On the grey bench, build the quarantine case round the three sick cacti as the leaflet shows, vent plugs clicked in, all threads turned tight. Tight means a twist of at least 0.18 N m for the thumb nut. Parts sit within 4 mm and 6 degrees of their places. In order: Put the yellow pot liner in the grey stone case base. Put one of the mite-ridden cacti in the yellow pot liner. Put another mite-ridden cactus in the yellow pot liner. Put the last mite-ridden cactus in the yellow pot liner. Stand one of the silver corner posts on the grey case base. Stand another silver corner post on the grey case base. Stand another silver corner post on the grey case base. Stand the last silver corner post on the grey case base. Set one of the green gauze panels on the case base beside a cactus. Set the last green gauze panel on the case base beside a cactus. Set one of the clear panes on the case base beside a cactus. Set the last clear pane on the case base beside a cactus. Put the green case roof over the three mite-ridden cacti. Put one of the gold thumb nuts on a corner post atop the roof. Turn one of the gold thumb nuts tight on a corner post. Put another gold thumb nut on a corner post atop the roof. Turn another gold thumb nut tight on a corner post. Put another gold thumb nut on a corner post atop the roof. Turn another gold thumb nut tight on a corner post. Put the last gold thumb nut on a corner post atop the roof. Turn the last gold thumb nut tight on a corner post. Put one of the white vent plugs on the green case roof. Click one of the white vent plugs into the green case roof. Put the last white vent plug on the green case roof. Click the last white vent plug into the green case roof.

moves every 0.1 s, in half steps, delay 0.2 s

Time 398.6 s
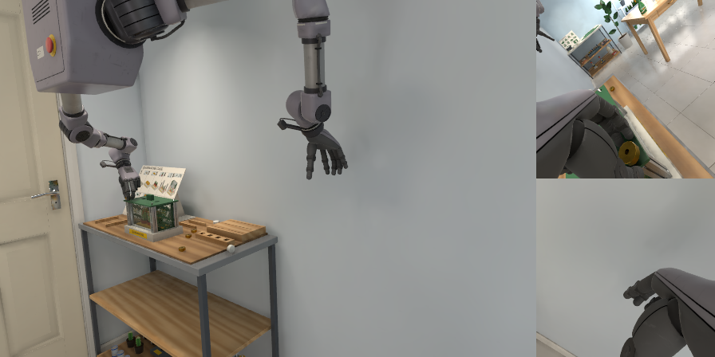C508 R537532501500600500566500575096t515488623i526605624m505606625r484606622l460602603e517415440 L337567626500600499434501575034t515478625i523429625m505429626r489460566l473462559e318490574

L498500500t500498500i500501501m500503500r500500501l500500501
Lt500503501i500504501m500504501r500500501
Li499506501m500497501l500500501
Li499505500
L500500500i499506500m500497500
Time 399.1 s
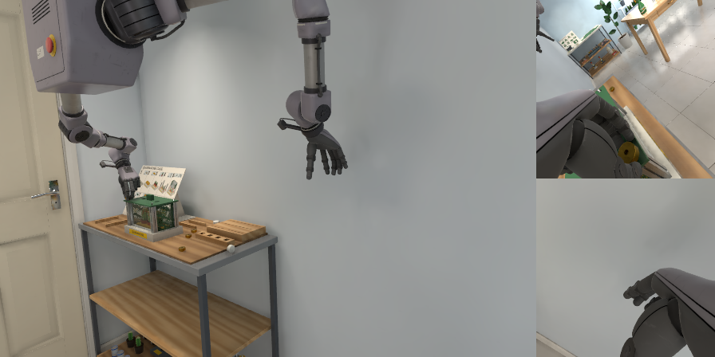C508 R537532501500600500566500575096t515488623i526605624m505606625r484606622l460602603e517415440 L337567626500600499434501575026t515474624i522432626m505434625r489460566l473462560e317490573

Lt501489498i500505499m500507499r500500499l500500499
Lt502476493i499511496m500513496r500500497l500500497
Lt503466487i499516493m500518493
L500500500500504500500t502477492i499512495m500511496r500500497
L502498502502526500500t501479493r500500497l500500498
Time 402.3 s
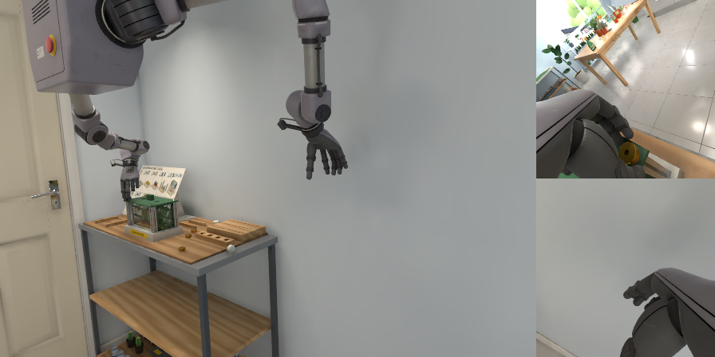C508 R537532501500600500566500575096t515488623i526605624m505606625r484606622l460602603e517415440 L337567626500600500475500597035t516478624i523428626m505428625r488459561l473463557e330492576

L500464500498474500500r500501501
L500472500498474500500
L500480500500480500500
L500490500500488500500
hold
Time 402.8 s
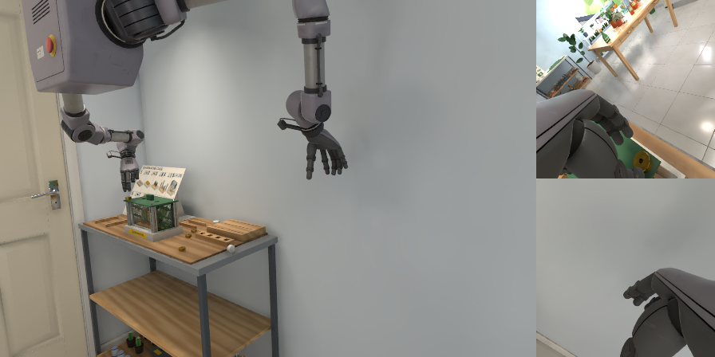C508 R537532501500600500566500575096t515488623i526605624m505606625r484606622l460602603e517415440 L337556626499600500461500592038t515480624i523427626m505427625r489460566l473463559e318489575

hold
hold
hold
B507495500
B520486500
B533477500
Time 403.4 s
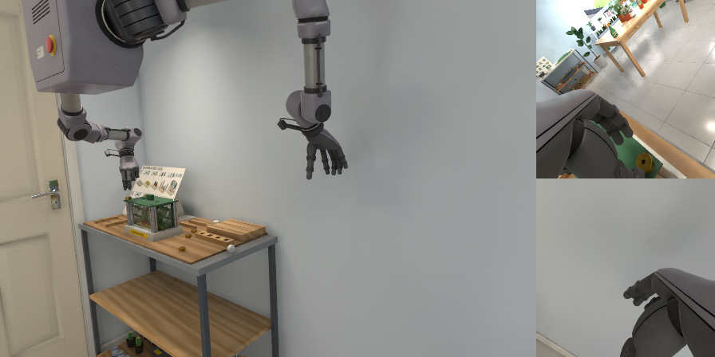C508 R537532501500600500566500575096t515488623i526605624m505606625r484606622l460602603e517415440 L337555626499600500456500590038t515480624i523427626m505427625r489460566l473463559e316488574

B541470500
B543469500
L498500498 B540471500
B531477500
B519486500
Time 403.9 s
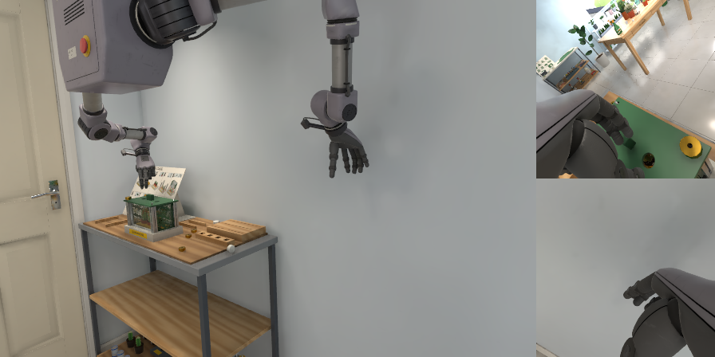C508 R557532505500600500566500575096t515488623i526605624m505606625r484606622l460602603e537415444 L357555631499600500456500590038t515480624i523427626m505427625r489460566l473463559e336488579

hold
hold
hold
hold
hold
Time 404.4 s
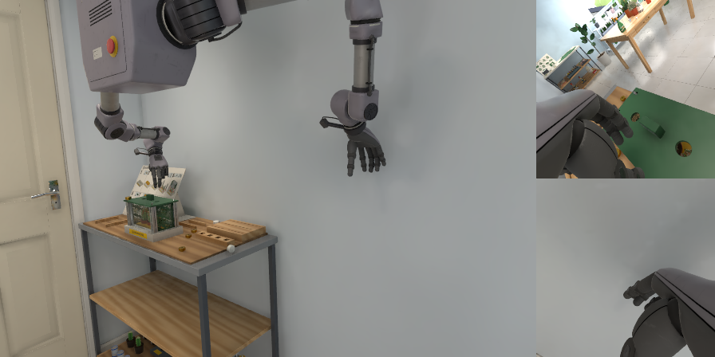C508 R568532508500600500566500575096t515488623i526605624m505606625r484606622l460602603e548415447 L368555633499600500456500590038t515480624i523427626m505427625r489460566l473463559e346488581

hold
L514500504500480500500
L530500508500460500500
L542500510502446502500
L548500510502438502500
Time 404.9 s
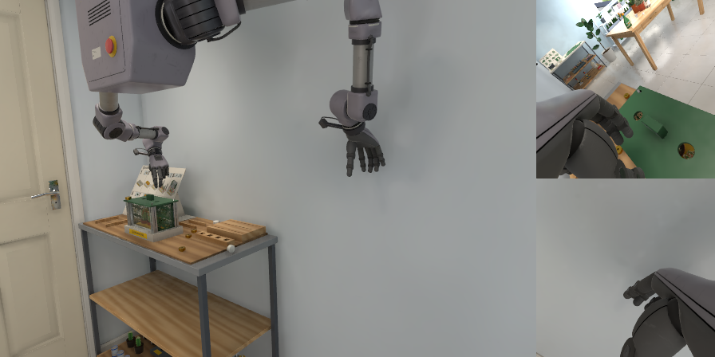C508 R567532507500600500566500575096t515488623i526605624m505606625r484606622l460602603e547415447 L370555634499600500448500585038t515480624i523427626m505427625r489460566l473463559e346488581

L550500510500436500500
L550502510500436500500
L550506508502434500500
L550510504502434500500
L550514502502434500500
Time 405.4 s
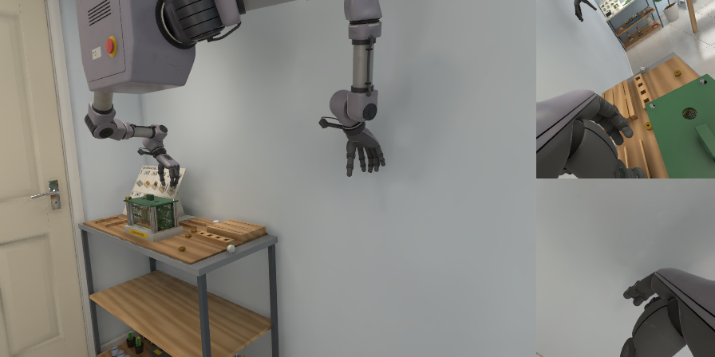C508 R567532508500600500566500575096t515488623i526605624m505606625r484606622l460602603e547415447 L382555637497600499410498544038t515480624i523427626m505427625r489460566l473463559e339487578

L548518498504434500500
L544522496504432500500
L538524494504432500500
L536524492504434500500
L536526490504434500500
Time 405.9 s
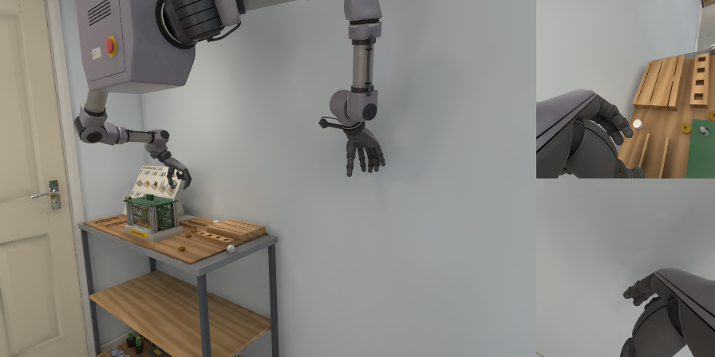C508 R567532507500600500566500575096t515488623i526605624m505606625r484606622l460602603e547415447 L394560637497600499401497485038t515480624i523426626m505427625r489460566l473463559e334490569

L538530488506434500500
L536532488506434502500
L536534486504434502500
L536534486504434502500
L534536484504434502500
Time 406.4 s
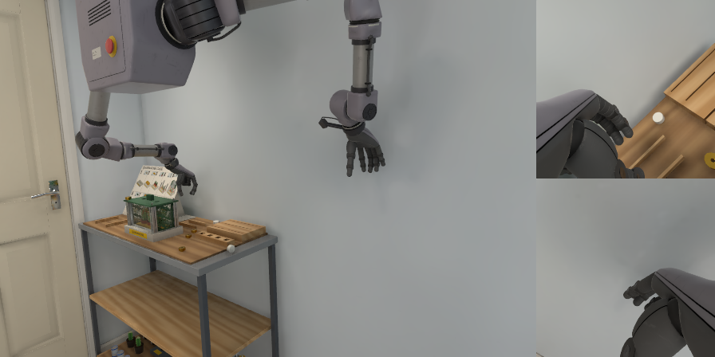C508 R567532507500600500566500575096t515488623i526605624m505606625r484606622l460602603e547415447 L404567634497600499428497431038t515480624i523426626m505427625r489460566l473463559e342504552

L532536484504434504500
L530534484504434504500
L528530484504436504500
L524530482504436502500
L522530482504434502500
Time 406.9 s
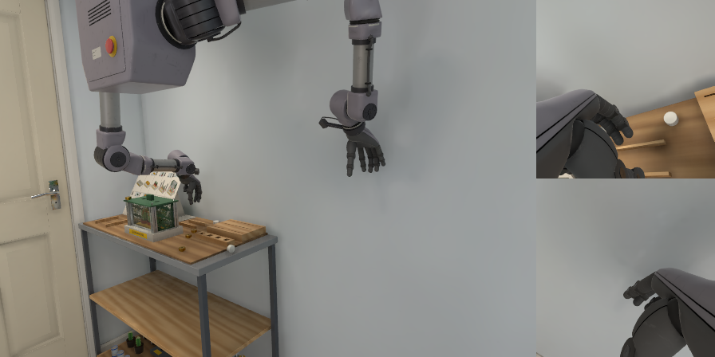C508 R567532507500600500566500575096t515488623i526605624m505606625r484606622l460602603e547415447 L412576630496600499479499402038t515480624i523426626m505427625r489460566l473463559e365516538

L518536476504434504500
L516540470504434504500
L510540464504434502500
L502536464504436502500
L494534464504436502500
